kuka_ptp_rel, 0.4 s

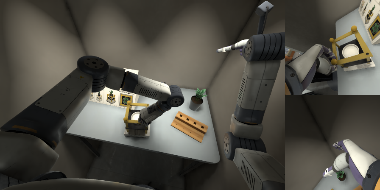R joints 46 13 -6 109 -5 -95 84, 678 -270 1321, 74 34 -57, 42 -91 0, 96, tips 15 -12 123, 21 106 124, 4 106 125, -13 107 122, -28 104 102. L joints 84 6 -110 86 93 -105 -166, 442 51 1008, 0 0 -100, 37 -93 0, 19, tips 15 -29 124, 24 -63 126, 6 -62 125, -10 -41 63, -21 -40 56. Torso joints 860. Base. Camera 127 15 1570, 65 13 -75, 19 -98 0

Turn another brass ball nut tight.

R: PTP_REL {A1 -0.22, A2 -0.01, A3 -0.03, A4 0.01, A5 -0.05, A6 0.19, A7 0.07}
L: PTP_REL {A1 -0.48, A2 0.35, A3 0.64, A4 -2.21, A5 2.93, A6 0.41, A7 4.11}
L: GRIP(20.9)
L: SET_thumb({thumb_x -0.3, thumb_y 4.9, thumb_z 0.5})
L: SET_index({index_x 0.0, index_y -5.2, index_z 0.6})
L: SET_middle({middle_x 0.0, middle_y -2.6, middle_z -0.3})
L: SET_ring({ring_x 0.1, ring_y 0.0, ring_z 1.1})
SET_torso({t1 1.6})
